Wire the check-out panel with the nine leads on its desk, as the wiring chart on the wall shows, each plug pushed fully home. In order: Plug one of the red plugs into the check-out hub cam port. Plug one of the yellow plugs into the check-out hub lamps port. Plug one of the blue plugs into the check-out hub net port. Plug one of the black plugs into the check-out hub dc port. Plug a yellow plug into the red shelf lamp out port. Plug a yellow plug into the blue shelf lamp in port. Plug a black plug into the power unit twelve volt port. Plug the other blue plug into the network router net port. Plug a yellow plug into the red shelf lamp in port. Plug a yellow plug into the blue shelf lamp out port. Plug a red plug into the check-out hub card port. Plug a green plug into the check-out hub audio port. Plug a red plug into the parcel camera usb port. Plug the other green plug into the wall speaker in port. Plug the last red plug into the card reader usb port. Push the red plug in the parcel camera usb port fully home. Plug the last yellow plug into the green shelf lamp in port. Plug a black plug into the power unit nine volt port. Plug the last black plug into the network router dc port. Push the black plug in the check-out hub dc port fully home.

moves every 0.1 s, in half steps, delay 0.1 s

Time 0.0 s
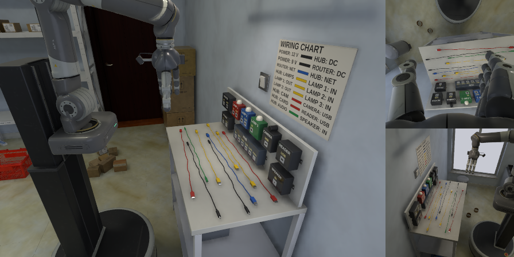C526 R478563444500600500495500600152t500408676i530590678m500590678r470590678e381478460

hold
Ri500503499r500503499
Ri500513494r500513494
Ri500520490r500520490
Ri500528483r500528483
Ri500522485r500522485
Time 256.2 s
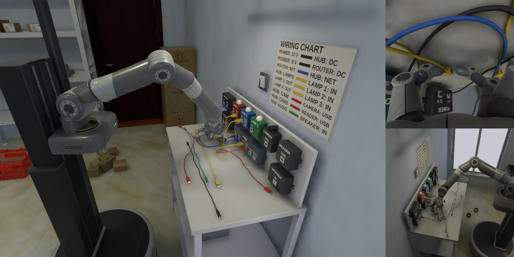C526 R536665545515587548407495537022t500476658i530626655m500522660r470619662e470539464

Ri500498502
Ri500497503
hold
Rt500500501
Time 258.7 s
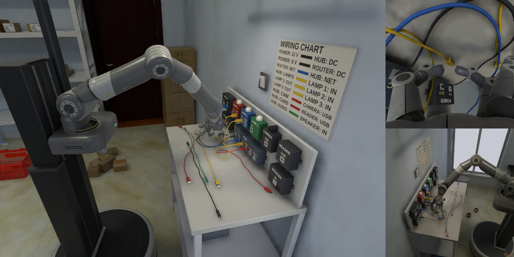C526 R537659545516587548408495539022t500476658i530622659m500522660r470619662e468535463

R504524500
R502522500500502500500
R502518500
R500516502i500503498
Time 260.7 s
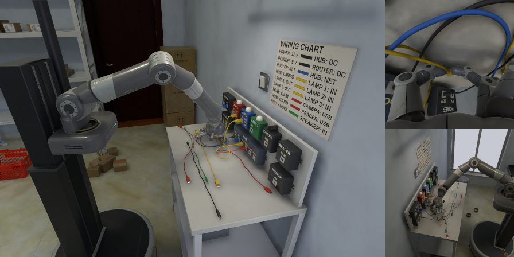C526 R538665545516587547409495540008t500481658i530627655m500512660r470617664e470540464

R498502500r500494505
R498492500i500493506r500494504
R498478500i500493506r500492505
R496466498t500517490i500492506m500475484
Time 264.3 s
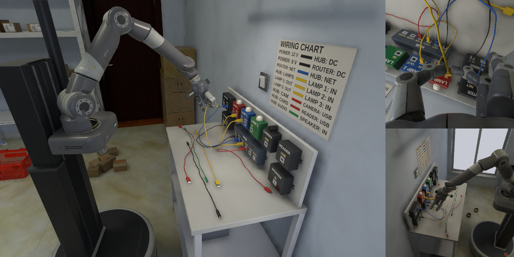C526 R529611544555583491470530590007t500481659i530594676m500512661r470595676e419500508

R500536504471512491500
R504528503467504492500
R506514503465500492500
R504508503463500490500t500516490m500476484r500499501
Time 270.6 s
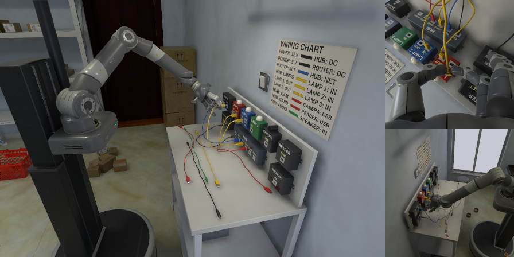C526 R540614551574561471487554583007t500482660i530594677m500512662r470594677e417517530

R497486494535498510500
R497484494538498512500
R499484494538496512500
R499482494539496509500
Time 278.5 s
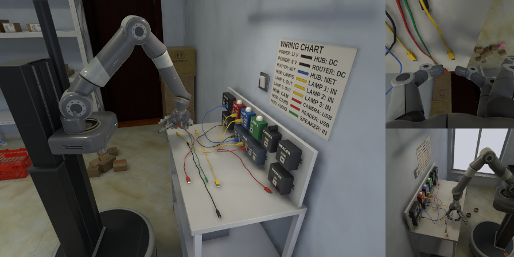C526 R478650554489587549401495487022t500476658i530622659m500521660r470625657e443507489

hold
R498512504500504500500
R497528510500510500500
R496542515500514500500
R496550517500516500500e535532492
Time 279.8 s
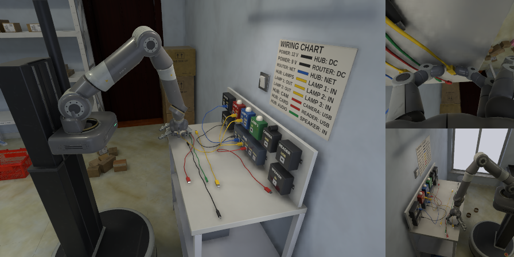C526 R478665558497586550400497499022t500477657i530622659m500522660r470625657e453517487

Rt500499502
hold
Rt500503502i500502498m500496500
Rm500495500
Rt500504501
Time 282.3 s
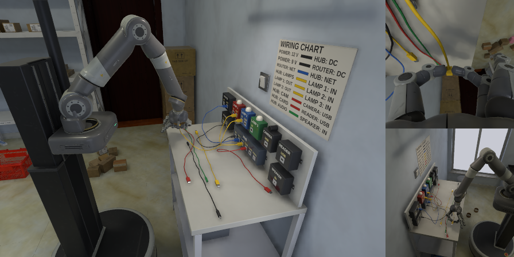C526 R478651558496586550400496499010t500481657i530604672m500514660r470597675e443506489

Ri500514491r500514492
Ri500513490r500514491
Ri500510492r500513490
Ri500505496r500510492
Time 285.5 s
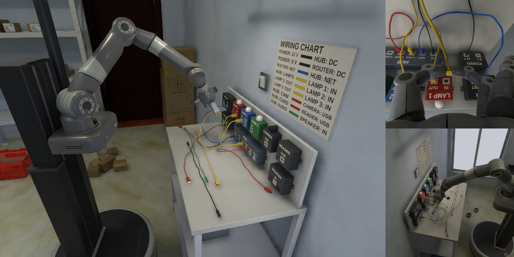C526 R537621546546588515478495597010t500481657i530622659m500514660r470626655e421511522

R541510505
R525508505
R512502503
R508502501
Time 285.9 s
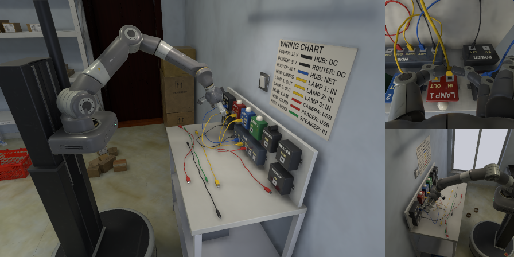C526 R546622548546588512484495599010t500481657i530622659m500514660r470626655e426518525

hold
hold
hold
R508498503498500500500e508506499
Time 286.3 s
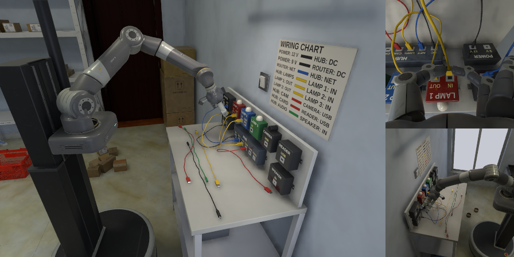C526 R547623548546588512483495598010t500481657i530622659m500514660r470626655e427519525

R519498504496500500500
R521498504
R517500504
R514500502
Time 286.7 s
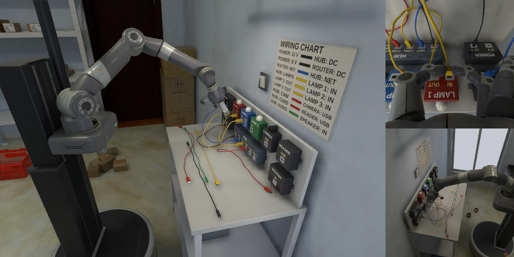C526 R550622549546588511483497599010t500481657i530622659m500514660r470626655e429521525

R514504500
R514502502
R510500503
R508498501500502500500
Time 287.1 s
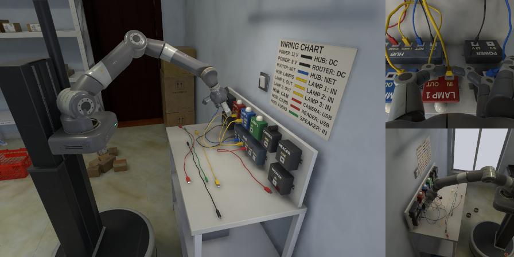C526 R552623549546588511483497598010t500481657i530623659m500514660r470626655e431524526

hold
Ri500505495r500496505
hold
hold
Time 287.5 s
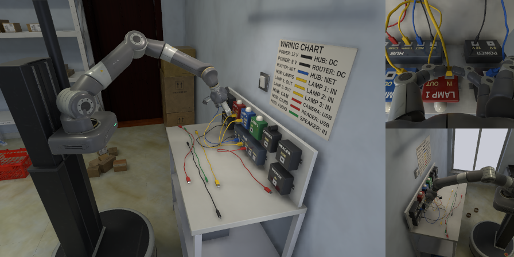C526 R553623549546588510483497598010t500481657i530623658m500514660r470626655e431524526

R494500499i500505495
R481500494r500498502
R475500493498500502500r500501500
R475500495496498502500
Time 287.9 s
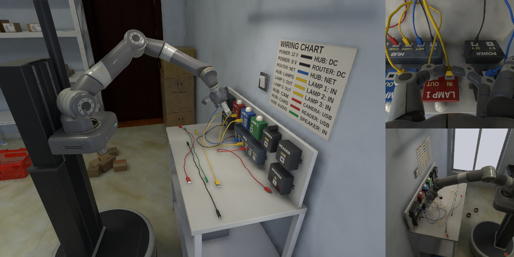C526 R551623549546588511483497599010t500481657i530625657m500514660r470623658e430522526

R483500496496500502500
R492500499498500502500
R496500498
hold
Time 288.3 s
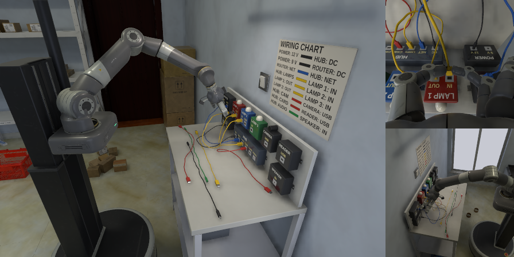C526 R547623548545589509482499598010t500481657i530626656m500514660r470623658e428521526

hold
hold
R506496501500504498500
R510494503502506496500
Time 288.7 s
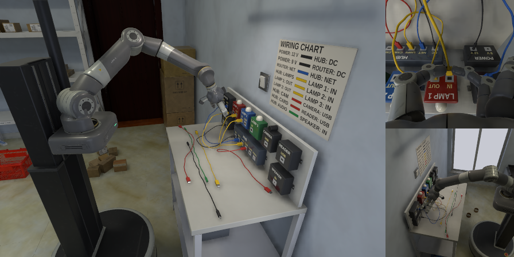C526 R547623548545589509483499598010t500481657i530626656m500514660r470623658e427521526

R512496503
R514498502
R516502502
R512506503
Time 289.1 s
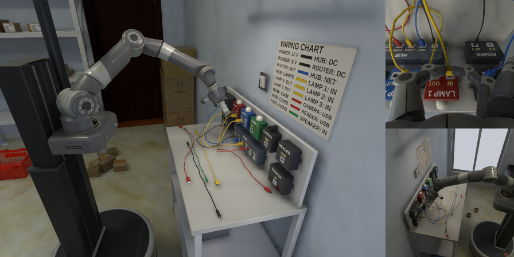C526 R550622549546588509485498599010t500481657i530626656m500514660r470623658e428522527

R510504503
R510500501
Rr500505495
hold
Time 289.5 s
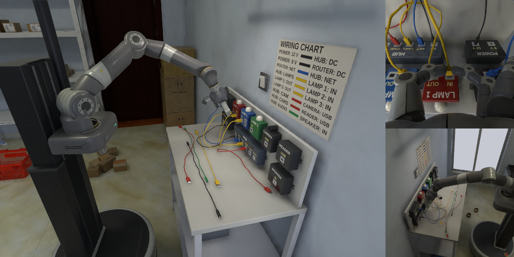C526 R552623549546588509484498599010t500481657i530626656m500514660r470623658e430524527

R504498502500504500500
Rr500505495
hold
hold
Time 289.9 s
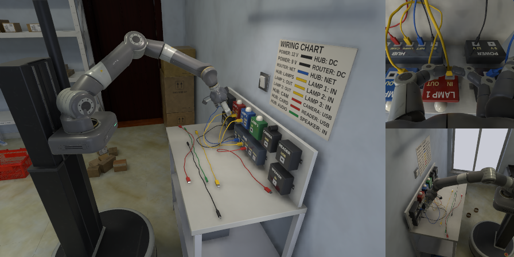C526 R552623549546588509484499599010t500481657i530626656m500514660r470625657e430525527

R508496501
R512496501502504498500
R510498501503504488500
R508498503503504477500i500502498r500505495
R506498503503504471500
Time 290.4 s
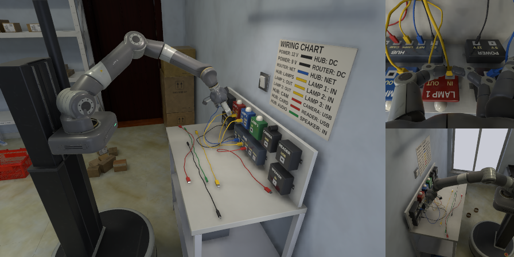C526 R553623549549586509483499599010t500481657i530626655m500514660r470626656e429524527

R506500501503504471500r500505495
R504502500503502471500
R504502498502502469500r500499500
R504504498500502470500r500497503
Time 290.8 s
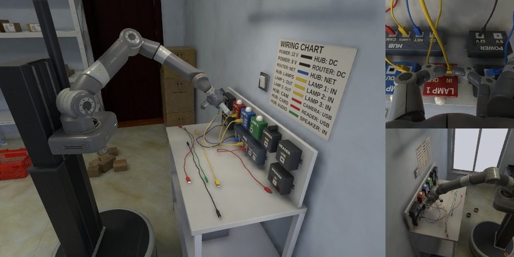C526 R554623550566574510483501599010t500481657i530627655m500514660r470631651e424521528

R506504497501502472500e520482469
R510502499
R514500498501500494500
R516500498
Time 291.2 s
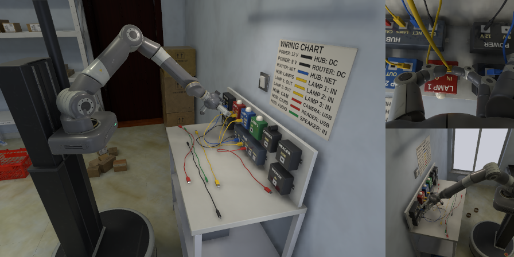C526 R554623549578561510484503599010t500481657i530627654m500514660r470628653e427517523

R520502498
R522502497r500498502
R522502497
R522502497
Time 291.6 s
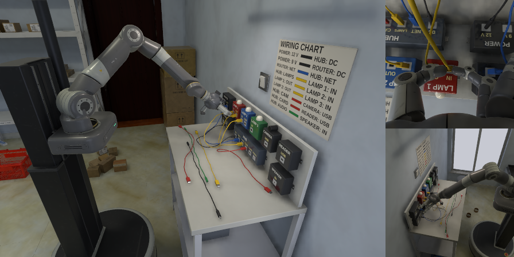C526 R555623550579561511484503599010t500481656i530628654m500514659r470628654e428517523

hold
hold
R510502499r500499501
R502504500
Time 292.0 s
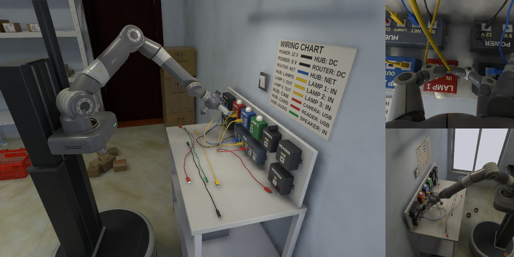C526 R555623550579560511484503599010t500482656i530628654m500515659r470627655e428517522

R498504500
R496504498
hold
Rr500500499
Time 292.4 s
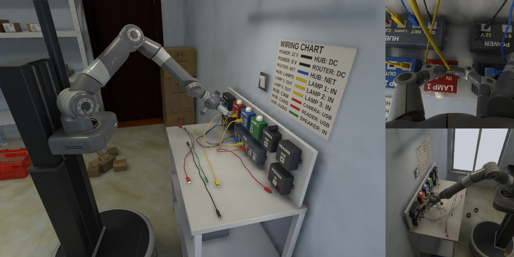C526 R555623550579560511484503599010t500481657i530628654m500514660r470626656e428517522

hold
Rr500501499
Rt500497501i500497502m500506500r500500501
Rt500494502i500497503m500509500
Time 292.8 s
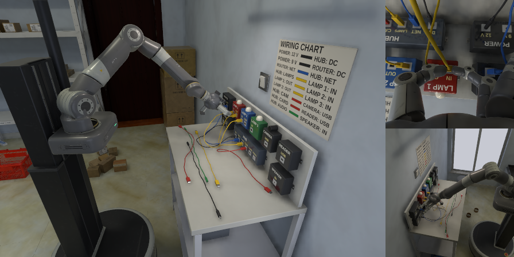C526 R554623550579560511484503599010t500481657i530627654m500514660r470626655e428517522

Rt500493502m500510500
Rt500493501i500500499m500505500
Rt500495501i500499500m500501500
Rt500495501i500499500m500499500
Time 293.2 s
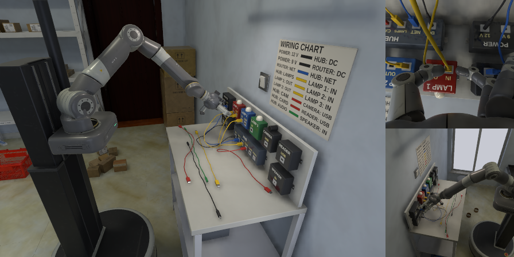C526 R554623550579560511484503599024t500476657i530624658m500523660r470625657e427517523

Ri500501498
Rm500499500
R502500496t500498502i500503496
R497492494i500504495
R491484493500500502500i500504494
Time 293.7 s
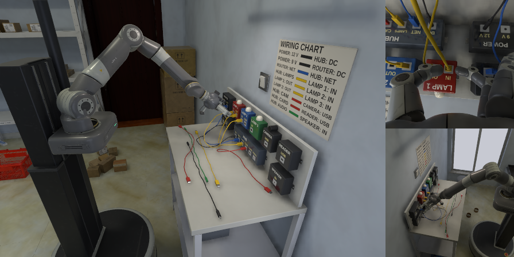C526 R554623550579560511484503599025t500474658i530621661m500522660r470625657e427517523

R489476493501498508500t500501500i500506493
R487472495502496514500t500503499i500507491
R485472496500494520500i500509489
R483472496501492528500i500507493
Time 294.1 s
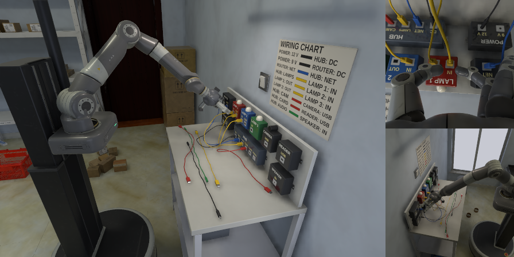C526 R551618549574566513481502598024t500474659i530622659m500522660r470625657e424513521

R484472498502492530500i500503497
R485472496501492528500i500501499
R487478495503492524500i500501499
R489482495502494520500
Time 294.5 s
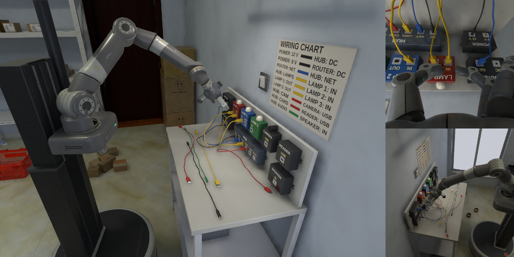C526 R547612548558579518475496597023t500476658i530623659m500522660r470625657e421510520

R494486497500496514500i500503497
R496492500499498510500
R498496500501498506500e509496489
hold
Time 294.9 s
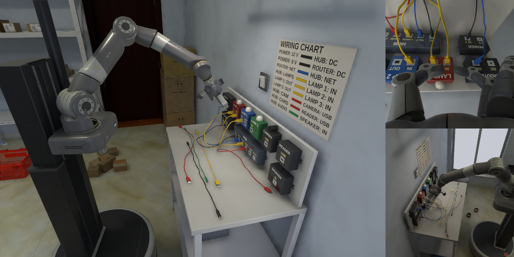C526 R546610548550584520473494596023t500476658i530622659m500522660r470625657e423509518

hold
hold
hold
hold
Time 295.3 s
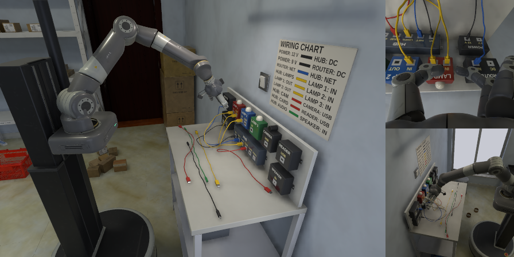C526 R546610548550584520473493596023t500476658i530622659m500522660r470625657e424509517

R502504500500502496500
R504508503499502490500
R509516505500504484500
R510522503499506478500
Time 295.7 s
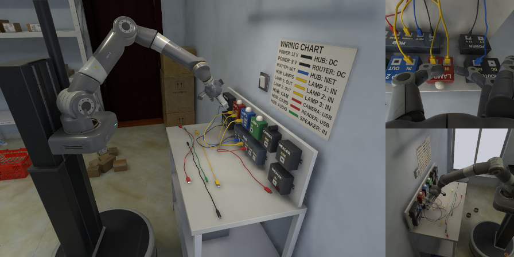C526 R547611549554582519474495596023t500476658i530622659m500522660r470625657e423509518

R513526505498508470500
R515526506498510468500
R513524505499508472500
R510522503497506476500
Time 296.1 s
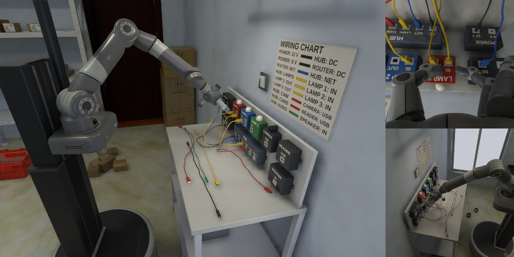C526 R550616550571569515479501598023t500476658i530622659m500522660r470625657e422511521

R510520501498504484500
R506524503499502490500
R508520503
R506518501
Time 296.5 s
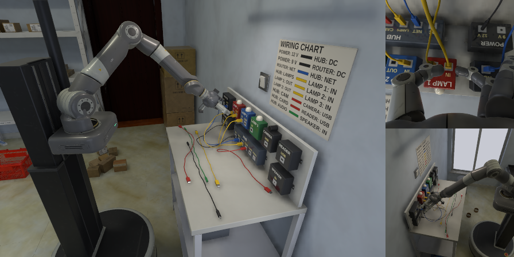C526 R552621550578562512482504598023t500476658i530622659m500522660r470625657e426513520

R504512502
R502508500
hold
hold
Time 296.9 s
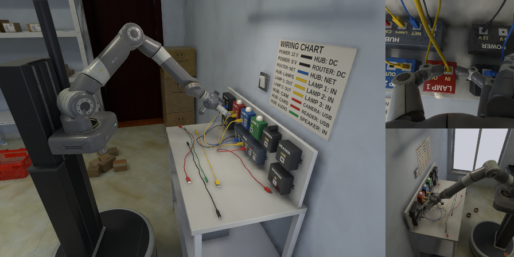C526 R553623550578561512482504598023t500476658i530622659m500522660r470625657e429515520

hold
Rt500505500i500502498m500495500
hold
Rm500495500
Rt500504500i500503497m500495500
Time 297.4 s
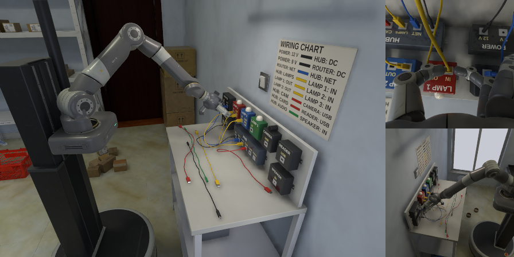C526 R553623550578562512482504598016t500479658i530622660m500518660r470625657e429515520

Rt500504500m500495500
Rm500495500
Rt500505499m500495500
Rt500502499m500499500
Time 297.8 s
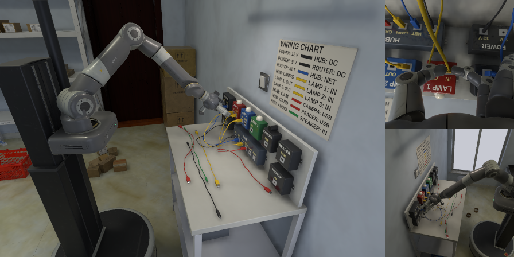C526 R553623550578562512482504598009t500481659i530621660m500513660r470625657e429515520

Rt500506496i500502498m500491495r500498502
Rt500512493i500498501m500482489r500495505
Rt500517490i500495504m500476484r500492507
Ri500493505r500492507
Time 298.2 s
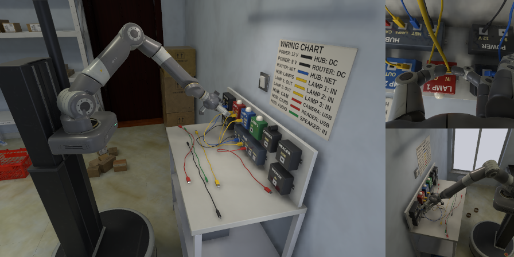C526 R553623550578562512482504598008t500481659i530618663m500513660r470622660e429515520

Ri500495504m500475483r500492506
Rt500517489i500496503r500492506
Rr500493505
Rt500518489i500498501r500493505
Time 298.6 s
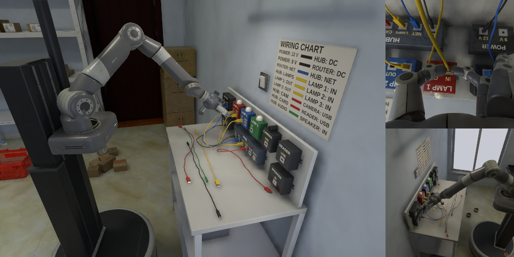C526 R553623550578562512482504598008t500481659i530610669m500512661r470612667e429515520

hold
R502502502r500497502
Ri500496502
Ri500508494r500509493
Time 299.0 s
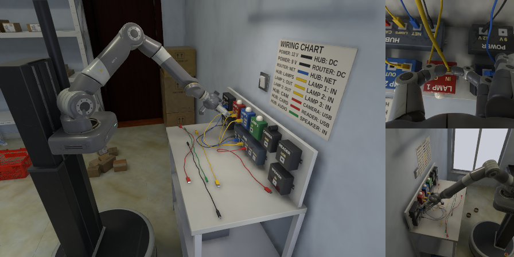C526 R553623550578562512482504598008t500481659i530608670m500512661r470609669e429515519

Ri500512491r500513490
R502502502500500500500i500513490r500513490
Ri500512490
Rr500504497
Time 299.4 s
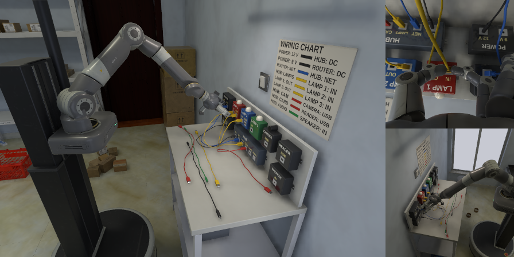C526 R553623550578562512482504598008t500481659i530619661m500512661r470621660e429515519

Rr500502498
Rr500501499
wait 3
R506500501
R510498501
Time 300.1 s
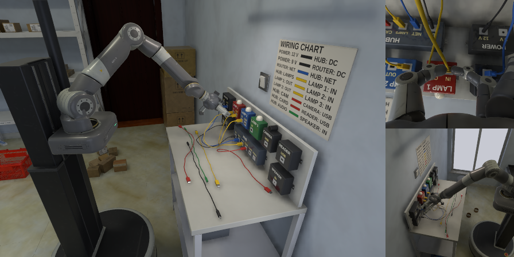C526 R553623550578562512482504598008t500481659i530625656m500512661r470623658e429515520

R514498502
R516496502
R520496502
R523496503
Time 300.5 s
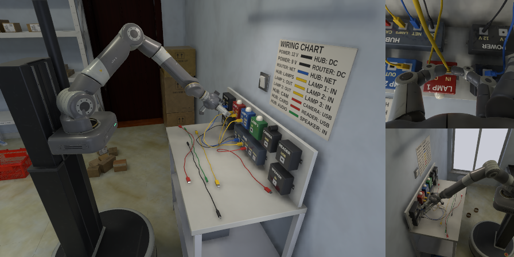C526 R553623550578562512482504598008t500481659i530625656m500512660r470623658e429515520

R523498503
R523498503
hold
R518500502r500497503
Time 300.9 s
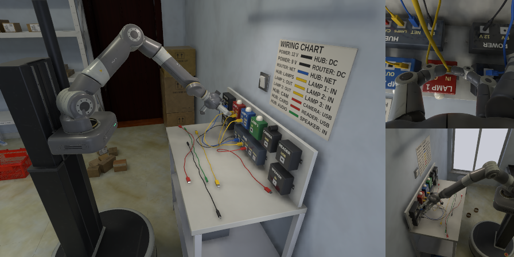C526 R554623550578562511483504598008t500481659i530625656m500512660r470623658e429516521

R512500503
R506502503r500498502e502502500
R500502502r500501500
R496504502
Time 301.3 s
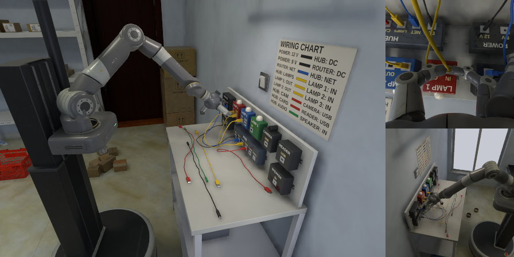C526 R554623550578561511483504598008t500481660i530625656m500512660r470621660e429516521

R496504502r500501499
hold
hold
Rt500496499i500499501m500509499r500505496
R500504502t500493499m500512499
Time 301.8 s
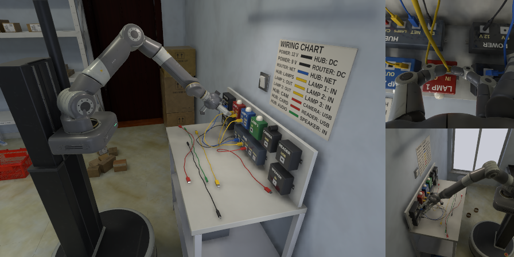C526 R554623550578561512483504598008t500481660i530625656m500512661r470620661e429516521

Rt500492499m500514499
R500500500t500494499m500508501r500501499
R495492495t500496499m500501501
R489482493500500502500t500497499m500498501
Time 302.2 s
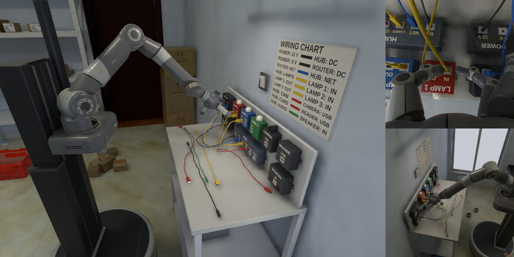C526 R554623551578562512482504598025t500476658i530625657m500524659r470625657e428516521

R485474496501498508500
R486472498502496514500t500501501m500498500
R487472494502494520500t500503501
R487470494503494526500
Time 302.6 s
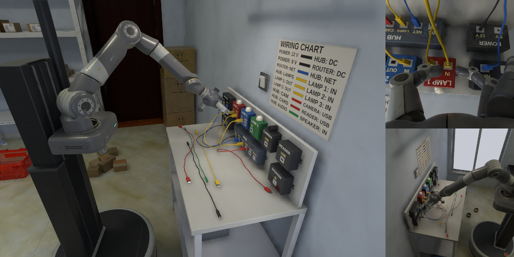C526 R551619550574566513480502598026t500473657i530625657m500522660r470625657e424512520

R487470494501492528500
R485472496501492528500
R489476493501494524500
R491482493500496518500
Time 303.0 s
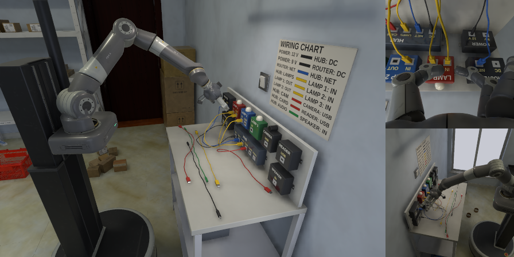C526 R547613549559578518475496597022t500476658i530625657m500521660r470625657e421511521

R494488497499496512500
R498492498499498508500
R500496498501500506500
R500498498
